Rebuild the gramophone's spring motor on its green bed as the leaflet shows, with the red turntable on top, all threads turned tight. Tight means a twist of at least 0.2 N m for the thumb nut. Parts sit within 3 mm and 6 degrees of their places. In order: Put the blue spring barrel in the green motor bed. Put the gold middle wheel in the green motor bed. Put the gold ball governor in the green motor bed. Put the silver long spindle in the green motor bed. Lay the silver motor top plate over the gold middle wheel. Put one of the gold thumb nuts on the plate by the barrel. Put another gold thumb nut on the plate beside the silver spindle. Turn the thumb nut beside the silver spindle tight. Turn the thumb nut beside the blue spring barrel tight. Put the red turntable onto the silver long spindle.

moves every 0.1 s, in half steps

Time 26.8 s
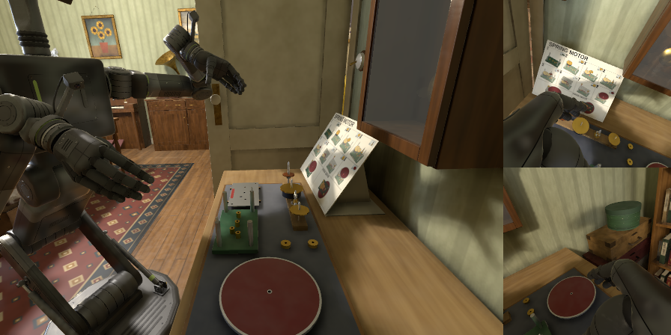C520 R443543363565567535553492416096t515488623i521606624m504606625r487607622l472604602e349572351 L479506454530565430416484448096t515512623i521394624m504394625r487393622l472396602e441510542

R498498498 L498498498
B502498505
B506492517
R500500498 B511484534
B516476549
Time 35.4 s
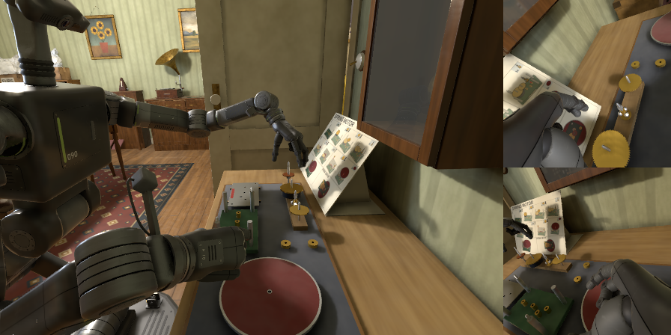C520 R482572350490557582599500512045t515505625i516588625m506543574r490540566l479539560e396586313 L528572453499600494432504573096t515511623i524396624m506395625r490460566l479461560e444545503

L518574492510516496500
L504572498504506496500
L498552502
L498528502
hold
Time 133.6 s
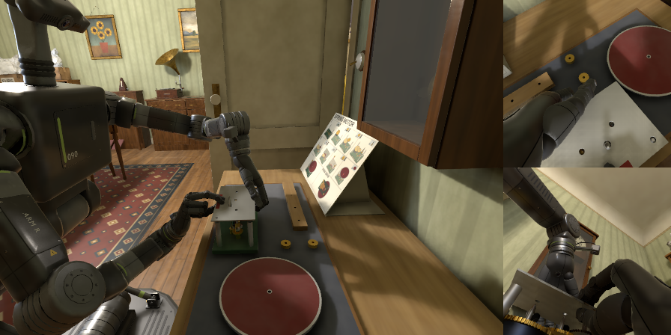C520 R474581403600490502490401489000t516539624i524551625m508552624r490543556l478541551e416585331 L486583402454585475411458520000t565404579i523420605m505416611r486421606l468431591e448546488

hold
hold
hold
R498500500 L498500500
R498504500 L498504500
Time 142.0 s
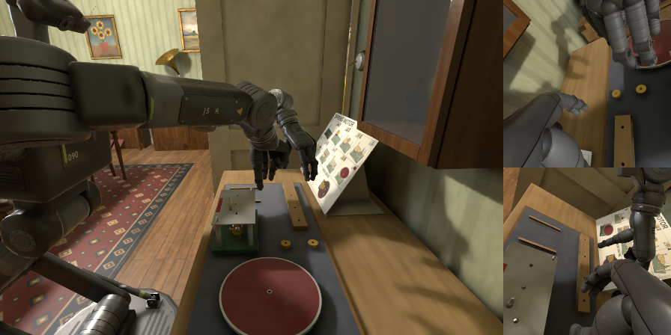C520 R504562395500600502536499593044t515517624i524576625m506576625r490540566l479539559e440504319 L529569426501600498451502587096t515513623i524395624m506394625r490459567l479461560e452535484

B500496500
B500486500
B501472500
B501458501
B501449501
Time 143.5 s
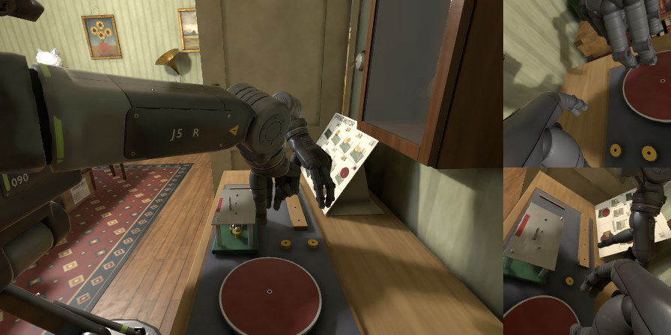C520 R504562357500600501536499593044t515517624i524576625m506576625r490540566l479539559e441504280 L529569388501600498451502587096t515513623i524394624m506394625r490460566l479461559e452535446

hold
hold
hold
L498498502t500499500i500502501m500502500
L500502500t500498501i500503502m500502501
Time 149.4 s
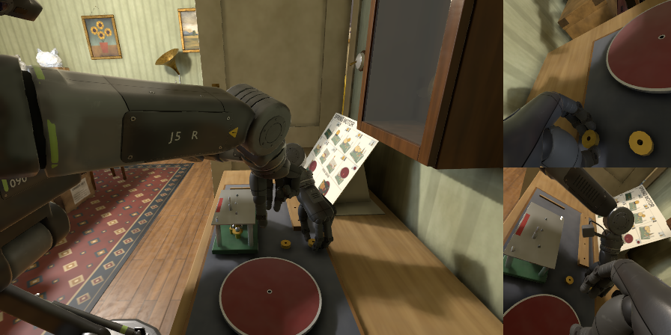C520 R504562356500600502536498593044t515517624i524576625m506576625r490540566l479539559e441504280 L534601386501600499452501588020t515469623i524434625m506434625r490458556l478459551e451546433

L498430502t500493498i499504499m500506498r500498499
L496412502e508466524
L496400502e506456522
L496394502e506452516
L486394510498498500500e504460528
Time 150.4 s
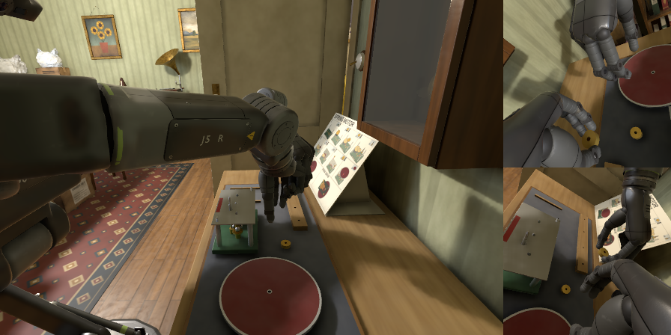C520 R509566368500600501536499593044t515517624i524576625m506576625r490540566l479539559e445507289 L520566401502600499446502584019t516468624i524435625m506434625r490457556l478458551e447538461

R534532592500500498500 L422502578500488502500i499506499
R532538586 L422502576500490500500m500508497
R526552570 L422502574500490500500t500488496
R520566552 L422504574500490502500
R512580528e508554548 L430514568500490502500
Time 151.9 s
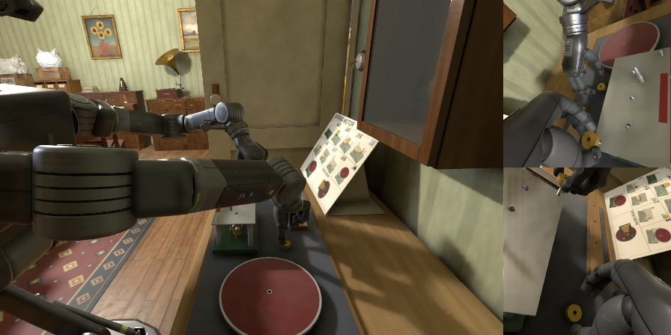C520 R517596387500600501536499593044t515517624i524576625m506576625r490540566l479539559e452528315 L495576426501600498436502577019t516469624i523435625m506435625r490457556l478458551e420545493

hold
hold
R496494494 L498496496
hold
L500498496
Le502494500
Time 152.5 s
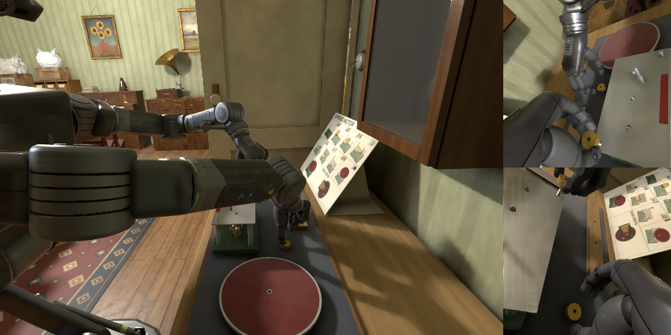C520 R516595386500600501536499593044t515517624i524576625m506576625r490540566l479539559e452527314 L495576426501600498436502577019t516469624i523435625m506435625r490457556l478458551e420545492

hold
hold
R496506498t500502500i500498500m500498500
R498516498t500505500m500499500
R498524496t500502500
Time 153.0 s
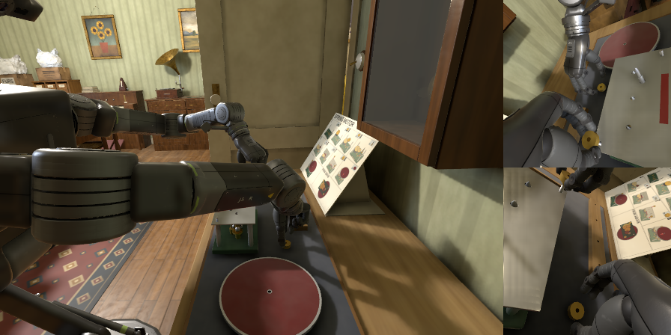C520 R516598386500600501536499593040t515520624i524574625m506575625r490540566l479539559e452529314 L495576426501600498436502577019t516469624i523435625m506435625r490457556l478458551e420544493

R498524498t500502500 L498496498
R498524496t501505500i499497500m500497500r500501499l500500499
R498520498t500503500i500496500m500496500r500501500l500500501
R498512498
Rt500502500i500499500m500499500l500500501
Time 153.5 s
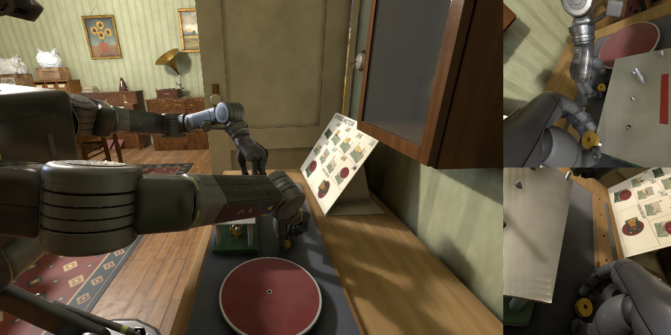C520 R516603386500600501536499593032t515523624i524570625m506571625r490541566l479539560e452533315 L495576426501600498436502577019t516469624i523435625m506435625r490457556l478458551e420544493

Rt500508498i500497499m500497499r500500498l500500498 Lt499491497i500503499
Rt500509498r500500497l501500497
Rt501511498i499495499m500495499r500500497
Rt501508498i499495499m500496499r500500497l501501497
Rt501507498m500496499r500500497
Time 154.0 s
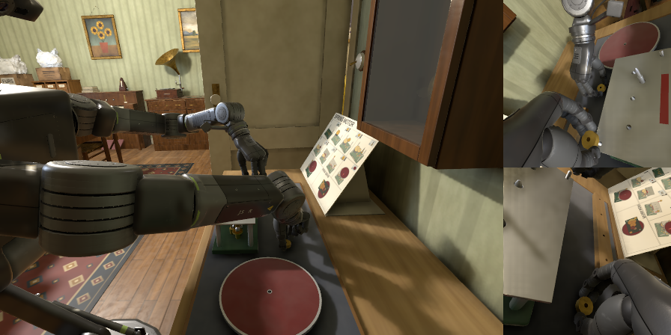C520 R516603386500600501536499593020t516533622i523567624m506568624r490541562l479540556e452533316 L495576426501600498436502577019t515469624i524435625m506434625r490457556l478458551e420544493

Rt500507498i500495499m500496499l500500498
Rr500500497l500500498
Rm500496499l500500498
Rt500508498m500496499r500501497l500501498
Rr500501497l500501498
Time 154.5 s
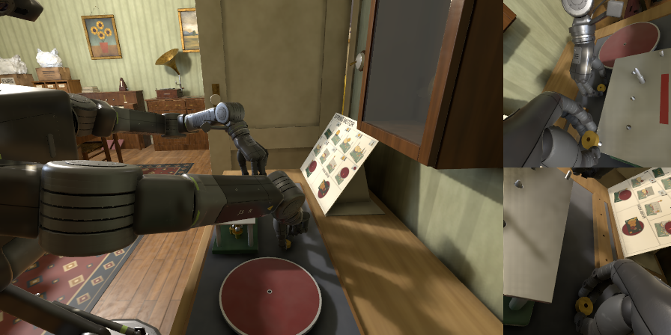C520 R516603386500600501536499593019t515533623i524566624m506567624r490541558l479541553e452533316 L495576426501600498436502577019t515469624i524435625m506434625r490457556l478458551e420544493

Rm500495499l500501498
R498486498i499495500r500501498
R498468498
R498444498e502462492
R498424498t501510498i499494499m500494499r500501499l500501499e502450490
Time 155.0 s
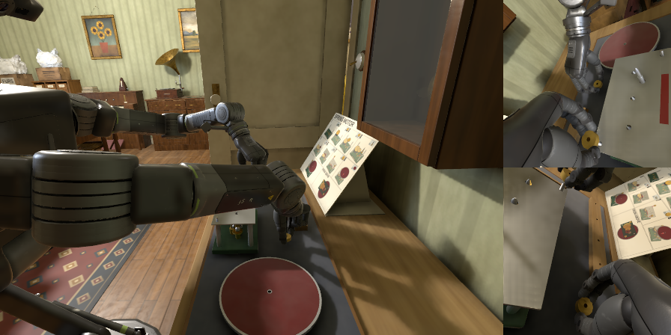C520 R516596386501600501536498593019t515532623i523566625m506567624r490542556l478541551e452529314 L495576426501600498436502577019t515469624i524435625m506434625r490457556l478458551e420544493

R498408498e502444490
R496398498e500444492
R490394498t501512497i500493498m500493498e496440488 Lt501491498m500506498
R478396498500496500500e494440482
R454416496500490500500e490442468
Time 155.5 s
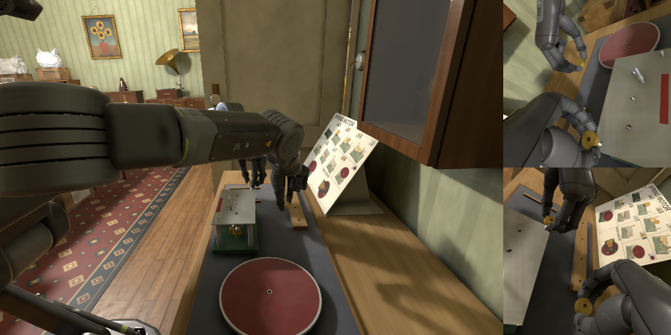C520 R514571386501600501534498594018t515532624i524565625m506566625r490543555l478542550e452514310 L495576426501600498436502577019t515469624i524435625m506434625r490457556l478458551e420544493

R426446494500486500500
R404474492500482500500
R394494492500480500500
R392500492502478502500e484482450
R392502492500478502500e482478456
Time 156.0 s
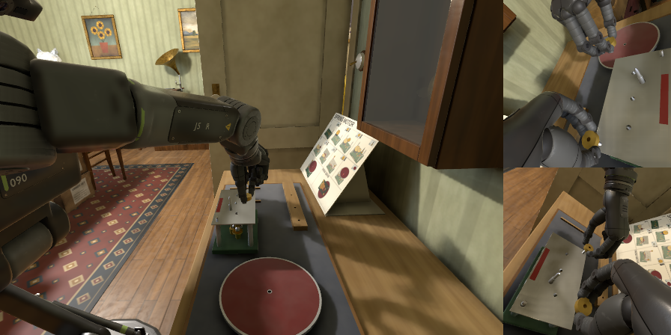C520 R490567385501600502518498598018t515532624i524565625m506566625r490543555l478542550e447504296 L495576426501600498436502577019t515469624i524435625m506434625r490457556l478458551e420544493

R400508492500480502500
R410520494500482500500
R436532494500488500500
R466544498
R490538498e506518504
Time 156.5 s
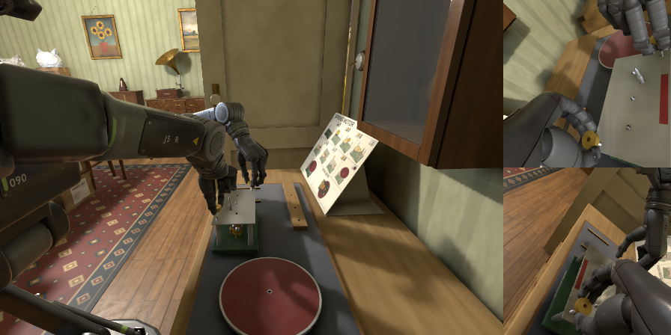C520 R474574384501600501508498600018t515532624i524565625m506566625r490543555l478542550e445504290 L495576426501600498436502577019t515469624i524435625m506434625r490457556l478458551e420544492

R498520498e504510504
R498502498e502502504
Re500500500
hold
hold
R500500498 L496500498
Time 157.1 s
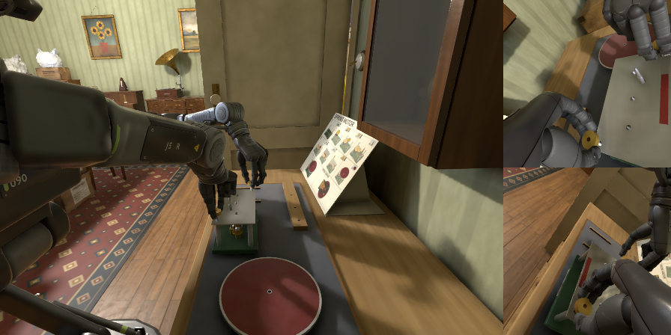C520 R474576384501600502508498600018t515532624i524565625m506566625r490543555l478542550e445505290 L495576426501600498436502577019t515469624i524435625m506434625r490457556l478458551e420544493

R500504498 L496502500
R500506498
R498506498
R498504498
hold
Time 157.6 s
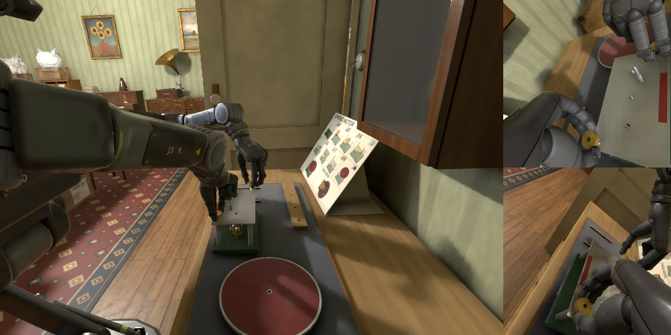C520 R474577384501600502508498600018t515532624i524565625m506566625r490543555l478542550e446506290 L495577426501600498436502577019t515469624i524435625m506434625r490457556l478458551e420544493

hold
hold
L498500498
L498504496
Rt502513496 L498506496
L498504498
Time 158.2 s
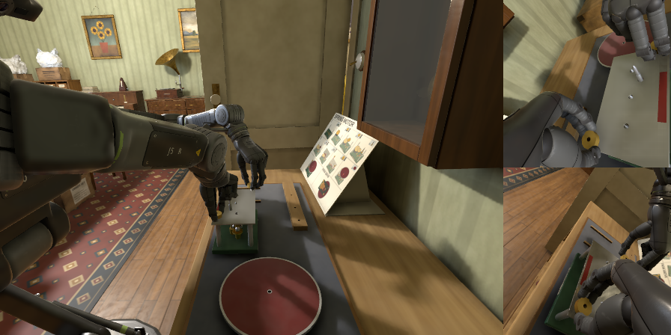C520 R474578384501600502508498600018t516532624i524565625m506566625r490543555l478542550e446506290 L495578426501600498436502577019t515469624i524435625m506434625r490457556l478458551e420545493

hold
hold
L498498498
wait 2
R498500498 L498500498
R496502496
R496504496 L498502498
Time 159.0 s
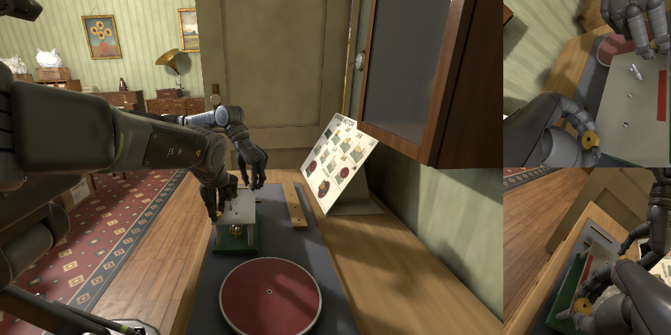C520 R474578384501600501508498600018t516532624i524565625m506565625r490543555l478542550e446506290 L495579426501600498436502577019t515469624i524435625m506434625r490457556l478458551e420545493

Rt501510497i499496499m500495498 L498502498t501493498i499502499m500505498
R498502498t500503499i500498499m500498499 Lt500498500i500501500m500502500
Rt500499500i500501500m500501500 Lt500501500i500499500m500499500
Rt500498500i500501500m500501500 Lt500501500i500499500m500498500
Rt500498500i500502500m500501500 Lt500502500i500498500m500498500
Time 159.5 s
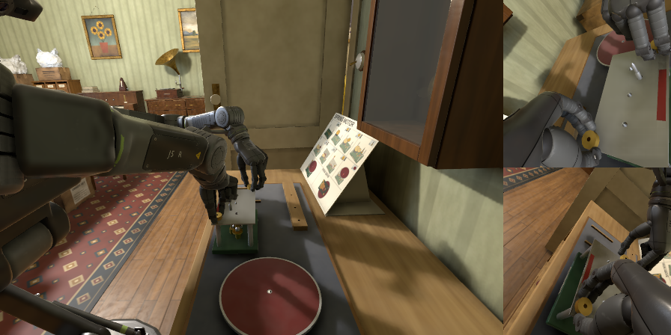C520 R474579384501600502508498600022t516530624i524567625m506568625r490543555l478542550e446506290 L495579426501600498436502577023t516471624i524434625m506432625r490457556l478458551e420545493

Rt500498500i500502500m500502500 Lt500502500i500497500m500497500
Rt500498500i500502500m500502500 L498498498i500498500m500498500
Ri500501500m500502500 Lt500503500m500499500r500502502l500501502
R498498498502502500500t500498500m500500499r500499502l500499501 L498498498500504500500r500501504l501503503
R498498498502514500500t500498500m500499500l501497503 L498498498500526500500r500502507l501502505
R498498500502528500500i499500500r500499505l500499504e492454510 L500496498498550500500m500501500l501501503
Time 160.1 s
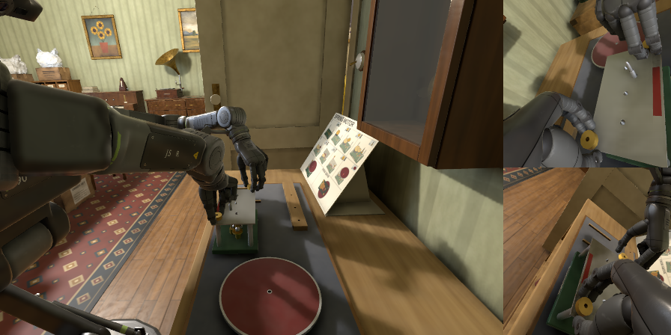C520 R474579384501600502511498599026t516527624i524568625m506569625r490542557l478541552e446505290 L495579426501600498441502581028t515474624i524432625m506431625r490458560l479461554e420546492

R498496500502536498500t500498500r500499504l501498504 L500494498498564500500r500500504l500500502
R498496500502538498500r500499508l501499507e488430534 L500496500498566500500r500500502l500500502
R498498500502538500500t500499501m500499500r500499503l500499503e488438536 L500498500498566498500r500500502
R498498500502534500500r500500502l500500502e488446538 L500498498498566498500r500501503l500500503
R498496500502524500500r500500502l500500501 L500496496500566500500r500500502
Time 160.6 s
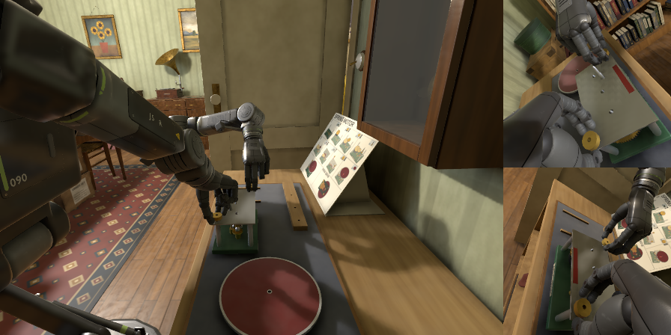C520 R474579384502600503543496590028t515525625i524568625m506568625r490540564l478539558e442489298 L495579426500600495499505600027t515474624i524432625m506432625r490460566l478461558e429546484

L500498498500566500500r500500501
R498498498 L500496498500566500500
L500496498500564500500
L500496498500544500500
L498496498
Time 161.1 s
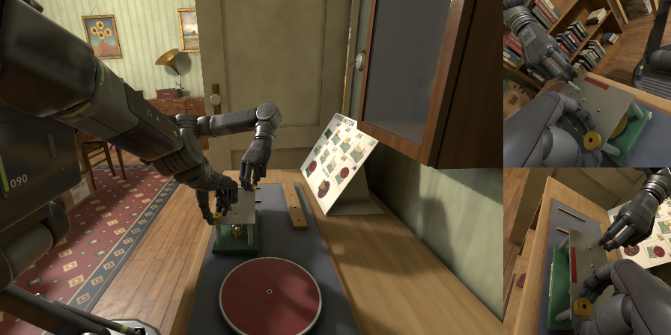C520 R474579384502600504546496589028t515526625i524568625m506568625r490540566l479539559e442487299 L496579426498600495545505589028t515474624i524432625m506432625r490459566l478461559e440544472

hold
hold
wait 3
R498500498
hold
hold
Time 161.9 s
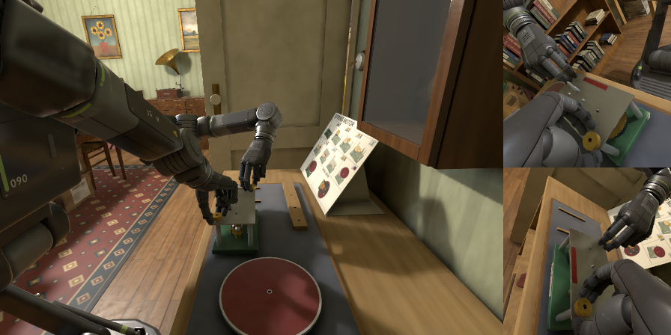C520 R474579384502600503546496589028t515526625i524568625m506568625r490540566l479539559e442488299 L495579426498600495545505589028t515474624i524432625m506432625r490459566l478461559e440544472

hold
Re504514488
Re510542468
Re516566456
R498500498e514580454
Re510582456
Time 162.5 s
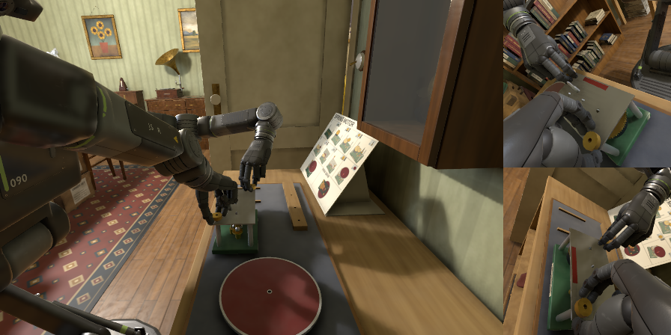C520 R474579384502600503546496589028t515526625i524568625m506568625r490540566l479539559e444498292 L495579426498600495545505589028t515474624i524432625m506432625r490459566l478461559e440543472

Re508588464
Re504586470
Re502588476
Re500588482
Re496588488
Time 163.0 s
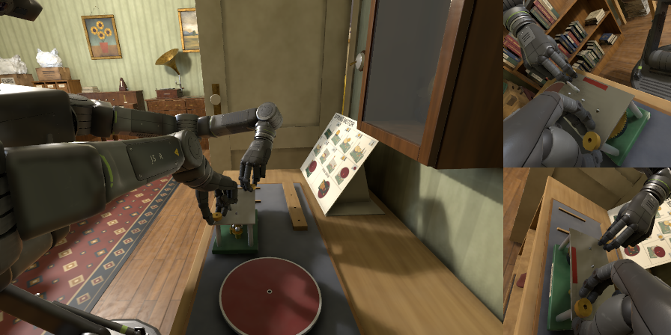C520 R474579384502600504546496589028t515526625i524568625m506568625r490540566l479539559e445520285 L495579426498600495545505589028t515474624i524432625m506432625r490459566l478461559e440544472

Re494588494
Re490588500
Re490588506
Re490566508
hold
